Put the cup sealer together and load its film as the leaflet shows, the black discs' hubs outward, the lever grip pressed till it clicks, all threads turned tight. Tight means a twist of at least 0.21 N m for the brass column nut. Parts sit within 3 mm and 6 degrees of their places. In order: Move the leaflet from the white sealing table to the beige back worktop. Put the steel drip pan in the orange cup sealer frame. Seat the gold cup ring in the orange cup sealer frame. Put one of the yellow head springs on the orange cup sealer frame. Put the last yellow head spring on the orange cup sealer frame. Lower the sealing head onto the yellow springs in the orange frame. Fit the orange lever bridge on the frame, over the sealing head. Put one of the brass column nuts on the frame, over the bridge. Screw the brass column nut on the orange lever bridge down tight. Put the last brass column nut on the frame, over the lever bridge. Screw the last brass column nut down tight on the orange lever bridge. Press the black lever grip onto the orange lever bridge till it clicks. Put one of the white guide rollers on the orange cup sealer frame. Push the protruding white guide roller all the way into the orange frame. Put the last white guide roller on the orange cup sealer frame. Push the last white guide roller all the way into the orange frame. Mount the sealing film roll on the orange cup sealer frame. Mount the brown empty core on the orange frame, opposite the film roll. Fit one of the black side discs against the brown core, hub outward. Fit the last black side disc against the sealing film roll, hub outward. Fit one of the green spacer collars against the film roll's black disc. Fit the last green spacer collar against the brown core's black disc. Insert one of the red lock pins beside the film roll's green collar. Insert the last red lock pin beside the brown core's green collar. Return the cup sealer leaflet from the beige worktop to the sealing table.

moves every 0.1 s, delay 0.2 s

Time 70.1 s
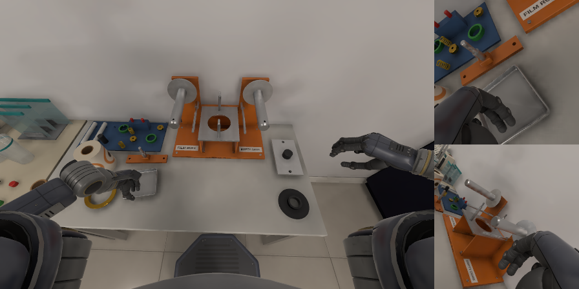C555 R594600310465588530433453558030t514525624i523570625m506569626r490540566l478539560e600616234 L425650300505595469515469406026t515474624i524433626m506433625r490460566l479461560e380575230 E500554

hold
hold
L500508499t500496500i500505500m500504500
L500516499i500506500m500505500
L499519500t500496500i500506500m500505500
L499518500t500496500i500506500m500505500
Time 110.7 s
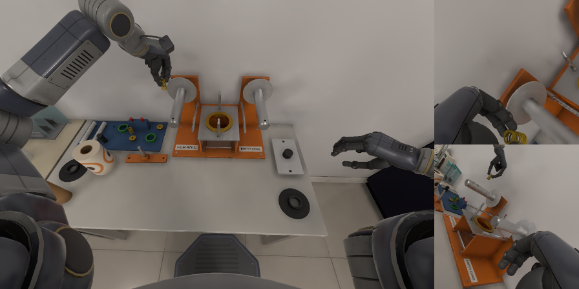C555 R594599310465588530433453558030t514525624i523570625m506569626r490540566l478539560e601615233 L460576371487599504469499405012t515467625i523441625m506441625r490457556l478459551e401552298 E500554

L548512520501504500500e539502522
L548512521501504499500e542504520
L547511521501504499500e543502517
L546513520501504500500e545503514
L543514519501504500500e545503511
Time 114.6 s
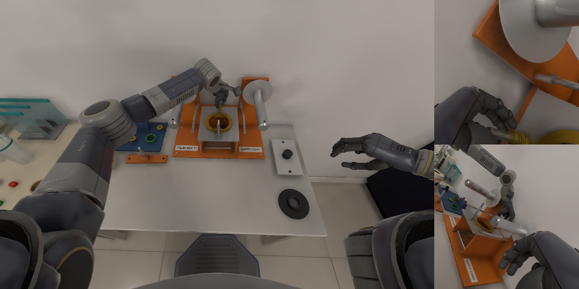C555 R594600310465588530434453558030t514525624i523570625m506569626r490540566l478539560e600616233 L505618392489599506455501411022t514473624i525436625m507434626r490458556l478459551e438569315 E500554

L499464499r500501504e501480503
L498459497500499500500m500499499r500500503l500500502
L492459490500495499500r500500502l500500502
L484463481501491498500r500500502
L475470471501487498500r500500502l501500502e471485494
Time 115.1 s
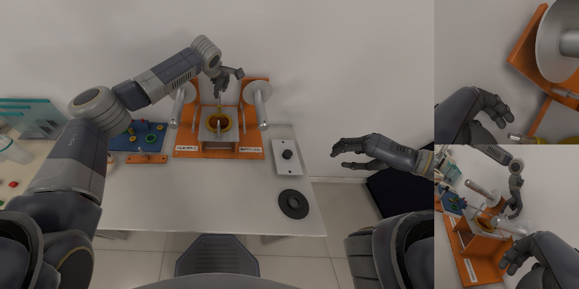C555 R594600310464588530434453558030t514525624i523570625m506569626r490540566l478539560e599616233 L504600390489599506458501409037t515479624i524427625m507427625r490460563l478461556e436560315 E500554

L470476465501483497500r500500502
L465481466501481497500r500500502l500500502
L463484471501481497500
L459488478501482497500
L455492485501482497500e471498485
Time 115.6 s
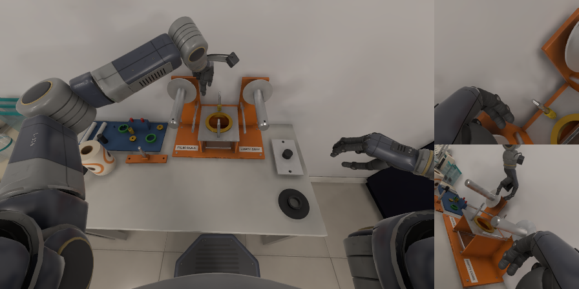C555 R594600310464588531433453558030t514525624i523570625m506569626r490540566l478539560e600616233 L488586374493600507488506401037t515479624i524427625m507427625r490460566l478461559e419555310 E500554

L451496492501481497500e471498483
L448498497501481497500e473502483
L446499500501481497500e475504482
L446500501502482497500e477503482
L446501500502482497500e478504480
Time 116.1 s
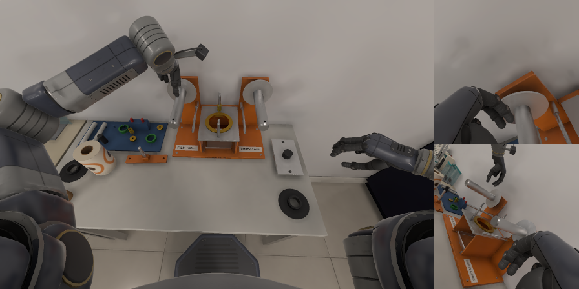C555 R594600310465588531433453558030t514525624i523570625m506569626r490540566l478539560e600616233 L462584371497600508524509403037t515479624i524427625m507427625r490460566l478461560e404555301 E500554

L447499500502482497500
L447499500502481497500
L447501500501481497500e486504484
L449502501501482497500e488501486
L452506502502482498500e490505487
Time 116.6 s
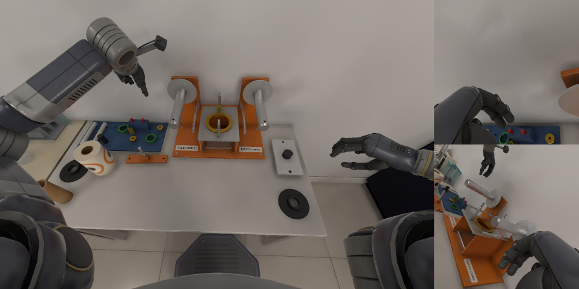C555 R594601310464588531434453558030t514525624i523570625m506569626r490540566l478539560e599616233 L432585371500599511556509418037t515479624i524427625m507427625r490460566l478461560e393559290 E500554

L457511503502482498500e493508490
L461516505502482497500e497508495
L465524506502482497500e500512499
L470529507502482497500
L476535509502482497500
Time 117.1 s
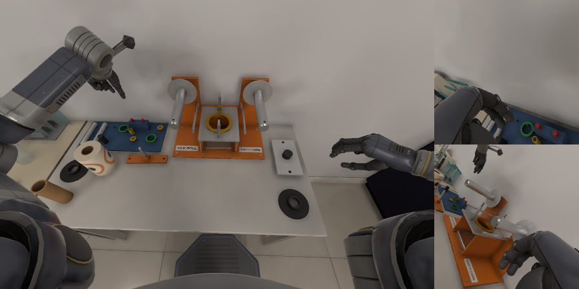C555 R594600310465588531433453558030t514525624i523570625m506569626r490540566l478539560e600616233 L409592374501599514581507442037t515479624i524427625m507427625r490460566l478461560e390562285 E500554

L480541510502482498500
L482545510502482498500e512518510
L483547511502481497500
L484547512502481497500
L485548511502483497500
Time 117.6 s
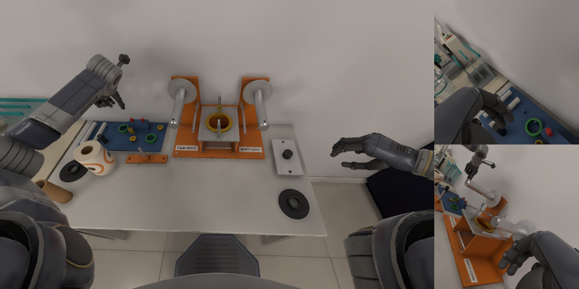C555 R594600310465588531433453558030t514525624i523570625m506569626r490540566l478539560e600616233 L397616380502598518597503474037t515479624i524427625m507427625r490460566l478461560e396573290 E500554

L488547508502486498500e519516511
L491545505502490499500e518515510
L495537503501495500500e515513507
L499528500501498500500e510510504
L501514499
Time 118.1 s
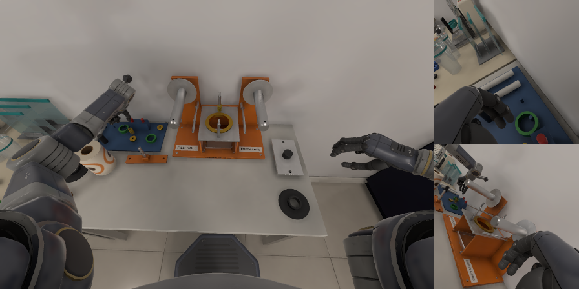C555 R594600310465588530433453558030t514525624i523570625m506569626r490540566l478539560e600616233 L391641384501598520600500497037t515479624i524427625m507427625r490460566l478461560e406582295 E500554

L500503499
L500499499
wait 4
L501499499
hold
hold
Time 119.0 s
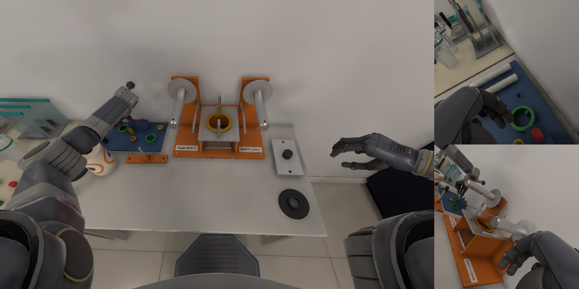C555 R594600310465588530433453558030t514525624i523570625m506569626r490540566l478539560e600616233 L391645384500598521600500498037t515479624i524427625m507427625r490460566l478461560e407583296 E500554

hold
L500508499t500495500i500505500m500504500
L500516498
L501519498t500495500i500505500m500504500
L501517498t500496500i500505500m500504500
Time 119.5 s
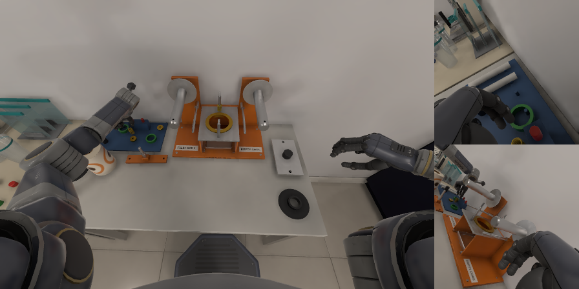C555 R594600310465588531433453558030t514525624i523570625m506569626r490540566l478539560e600616233 L392648384500598521600500498030t515476624i524431625m507430625r490460566l478461560e408585296 E500554

L500514498t500496500i500505500m500504500
L500509498t500496500i500505500m500504500
Lt500496500i500506500m500504500
L500500499t500496500i500506500m500504500
Lt500496500i500506500m500504500
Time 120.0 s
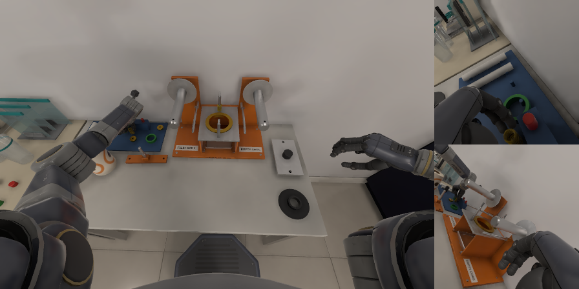C555 R594600310465588530433453558030t514525624i523570625m506569626r490540566l478539560e600616233 L392655384500598521600500498018t515470624i524438626m507436625r490460566l478461560e410588296 E500554

Lt500501500i500501500m500504501
Lm500505500
Lt500497499i499504499m500500499
Lt500490498i499506499m500501499r500500499l501500499
Lt501488497i499506498m499501499r500500497l501500497
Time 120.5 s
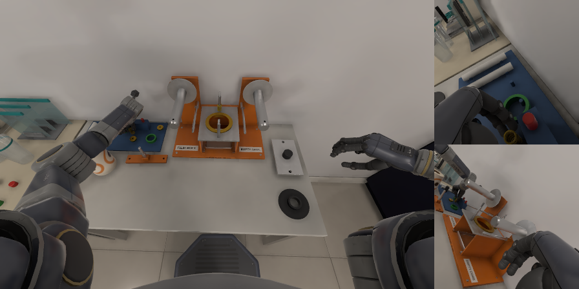C555 R594600310465588531433453558030t514525624i523570625m506569626r490540566l478539560e600616233 L392655384500598521600500498014t515471625i524441626m507441625r490460566l478461560e410588296 E500554

L500498499i499506498m499503499
L500488499r500500497l501500497
L501475498500501500500t501491498r500500497l501499497
L507463496500504500500e485487496
L516455494500509500500r500500497l500500498e481485492
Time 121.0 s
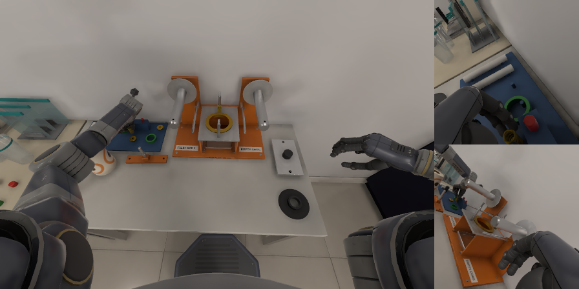C555 R594600310465588530433453558030t514525624i523570625m506569626r490540566l478539560e600616233 L392650384500598521600500497012t515468624i524441626m506440625r490460562l479461555e408586295 E500554

L524455492500514500500t502490497i498507497m500504498l500500498e480485489
L530457490499516499500t502489497i498508497m500505498r500499497e484488490
L532458490499517499500t502488497l500499498e486488491
L532458490500518500500e488487493
L532459490500518500500r499499499l500499499e491486496
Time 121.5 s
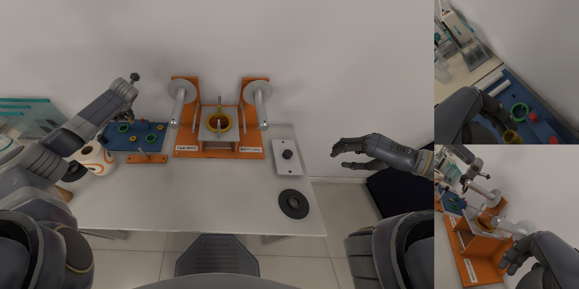C555 R594600310465588530433453558030t514525624i523570625m506569626r490540566l478539560e600616233 L406626380506598520596500472012t515468625i524442626m506441625r490459558l479460552e398579290 E500554

L532458490500518500500l500499499e493485498
L533458490499518499500e495482501
L532459490499518499500r500499499e496481502
L532458490500518500500
L532458490500518500500
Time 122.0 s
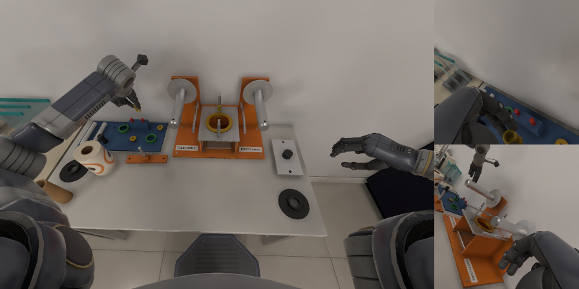C555 R594600310465588530433453558030t514525624i523570625m506569626r490540566l478539560e600616233 L424603375512598517581500442012t515468625i524442626m506441625r490458557l478459551e394570288 E500554

L534460490500518499500
L535463489500518499500e504483507
L536468489500518500500e505483508
L539474489500519500500e508487510
L542483487500519499500e510493511
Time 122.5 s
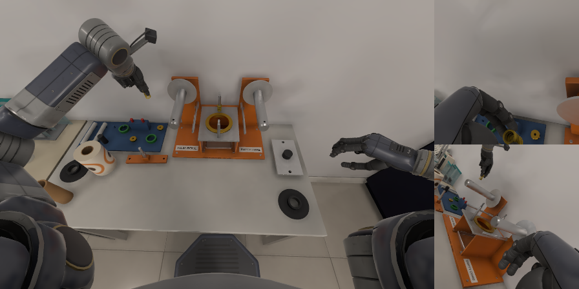C555 R594601310465588531433453558030t514525624i523570625m506569626r490540566l478539560e600616233 L443583370517598512557500418012t515468625i524442626m506441625r490458556l478459551e395561292 E500554

L544490487500518499500e509496510
L546498486500518500500
L547503486500518500500
L548509485500518499500
L549511485500518499500e517507513
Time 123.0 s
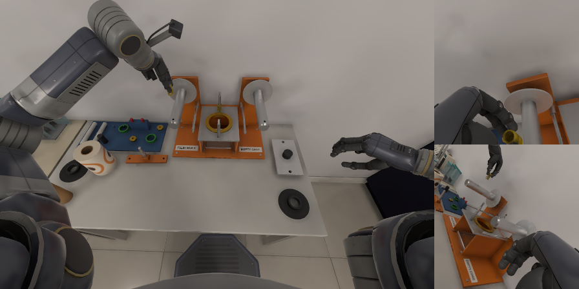C555 R594600310465588531433453558030t514525624i523570625m506569626r490540566l478539560e600616233 L468578363520598505524500403012t515468625i524442626m506441625r490458556l478459551e401559298 E500554

L549512485500518500500e519504514
L549513485500517500500e520505514
L548514485500517499500e521508513
L544515486500516499500e520509511
L528519491500511500500
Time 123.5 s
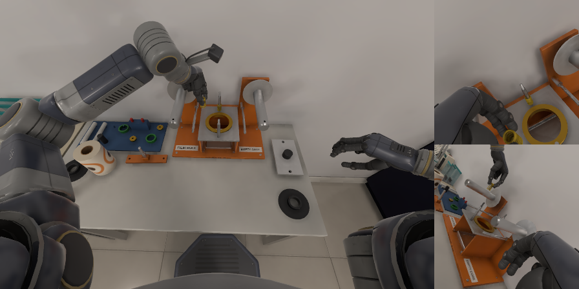C555 R594600310465588530433453558030t514525624i523570625m506569626r490540566l478539560e600616233 L496585355521598498490500400012t515468625i524442626m506441625r490458556l478459551e412562306 E500554

L512520496
L502513498500501499500
hold
hold
hold
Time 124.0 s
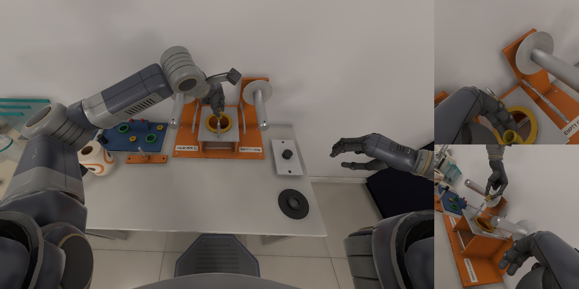C555 R594600310465588530433453558030t514525624i523570625m506569626r490540566l478539560e600616233 L504593352520598496480500402012t515468625i524442626m506441625r490458556l478459551e416567307 E500554

hold
hold
hold
L498499499
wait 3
L500504499500500502500
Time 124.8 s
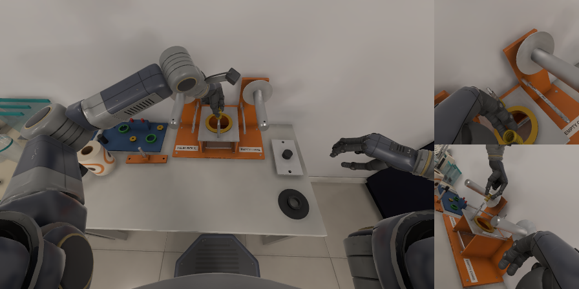C555 R594600310465588530433453558030t514525624i523570625m506569626r490540566l478539560e600616233 L504593353521598496480500402012t515468625i524442626m506441625r490458556l478459551e415567307 E500554

L500509499500500504500
L500511499
L500513499
L499519499
L499525499e497512496
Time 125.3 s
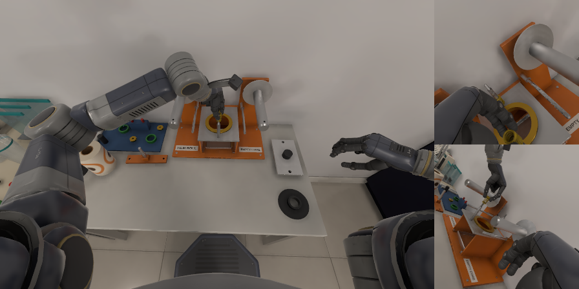C555 R594600310465588530434453558030t514525624i523570625m506569626r490540566l478539560e599616233 L504598353517598496480499402012t515468625i524442626m506441625r490458556l478459551e416569307 E500554

L499529499e498513496
L499530499500500500500e498515495
L499529499
L499527499
L499522499
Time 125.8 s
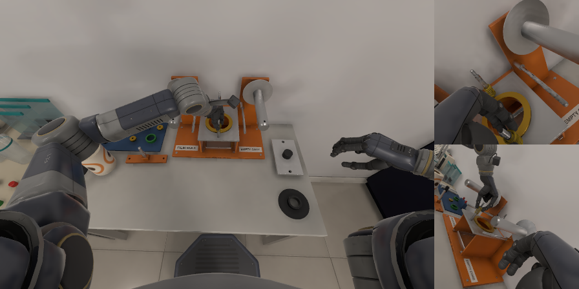C555 R594600310465588531433453558030t514525624i523570625m506569626r490540566l478539560e600616233 L504614353517598495480499402012t515468625i524442626m506441625r490458556l478459551e416576305 E500554

L499515499
L499507499
hold
hold
Rt501495501i500504500m500505500 Lt501490497i499506498m500503499r500499500
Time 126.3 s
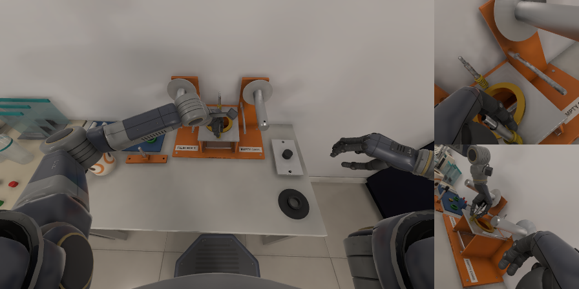C555 R594600310465588531433453558030t514525624i523570625m506569626r490540566l478539560e600616233 L504621353517598495480499402012t515468625i524442626m506441625r490458556l478459551e415581303 E500554

R499500500t501487501i500513500m500513500 L499498499t500497499i500502499m500501499
Rt500487500i500513500m500513500 Lt500501500i500499500m500499500r500501500
L500497499t500502500i500498500m500498500r500501500
L500495499t500503500i500497500m500497500
L499491499t500504500i500496500m500496500
L499483498t500505500i500492500m500494500r500500503l500500503e500489504
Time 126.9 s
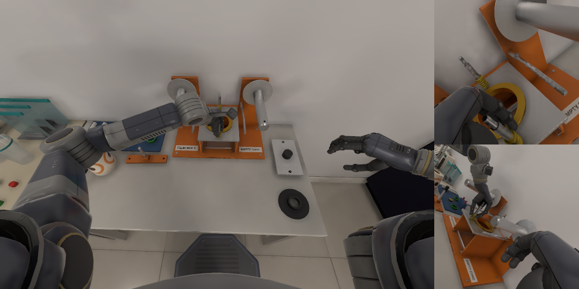C555 R594600310465588530434453558057t515511624i523583626m506583626r490540566l478539560e600616233 L504620353517598495480499402016t514470625i524440626m506439625r490458556l478459551e416580304 E500554

L499474499r500501504l500501503e501484506
L499465499t501501500r500501507l501502506e502481507
L498459499l500501503e502478507
L492457499501502500500r500500504l500500503e496479503
L483457499503504499500l500500502e486482496
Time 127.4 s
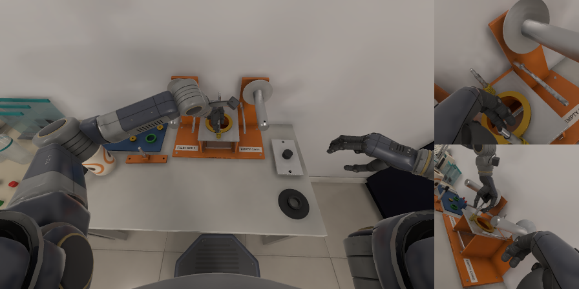C555 R594600310465588530434453558058t515511624i523583625m506583626r490540566l478539560e600616233 L504607353517598495480499402028t515475625i524432626m506432625r490460562l479460556e416571306 E500554

L471461497505506498500r500500502e474490486
L461467493507509498500l500500501e464496476
L455479485508510498500l500500501
R498500500500500499500 L453489477507509498500
R497505506499498497500 L454495472507509498500
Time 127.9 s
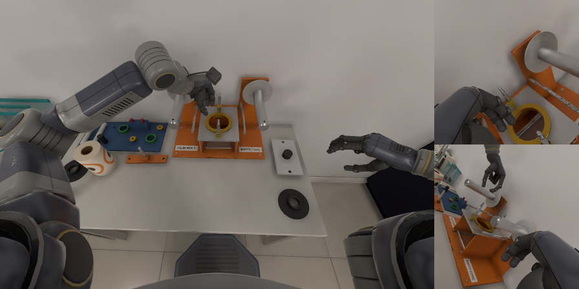C555 R594600310464588530434453558058t515511624i523583625m506583626r490540566l478539560e600616233 L490586351519598503470508405028t515475625i524431626m506432625r490459566l478460558e400567296 E500554

R495511514497496495500 L454499470507509499500e466525443
R493519524496494493500 L454501470507509499500e473526438
R491525532494493490500 L454501470507509498500e483528436
R490528536493492489500 L455500471507509498500
R489529536494491489500 L455500471507509498500
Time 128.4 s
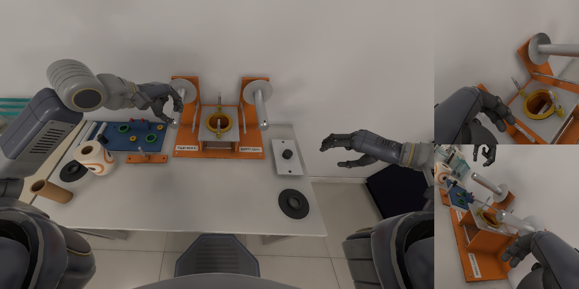C555 R592607319471593523426462555058t515511624i523583625m506583626r490540566l478539560e605613240 L465585336523596513454523414028t515475625i524431626m506432625r490459566l478461559e384582264 E500554

R489529536494491488500e514484531 L454501470507510499500
R490529536494492488500e512482534 L453503471506510499500
R490530535494492489500e508484537 L453508474506510498500
R490531533494492489500e503486537 L454514478507510498500e529536478
R492534526496494491500e497492529 L456523484507510498500e535541496
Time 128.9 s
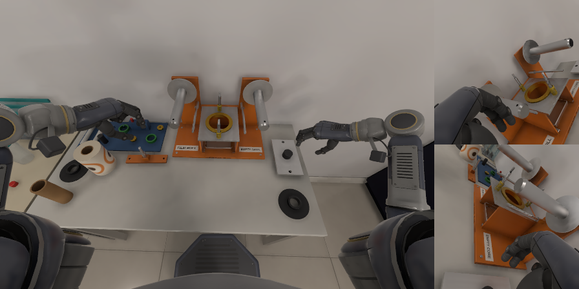C555 R586624338489599507412487545058t515511624i523583625m506583626r490540566l478539560e611605258 L440585321529593523441536427028t515475625i524431626m506432625r490459566l478461559e390599234 E500554

R495536518498496494500e493499518 L460530490506510498500e529530500
R497531508e493504507 L470528494505508499500
R499521501 L480522497503506500500
R500511499 L490512498
R500503499500500500500 L497504499500501500500
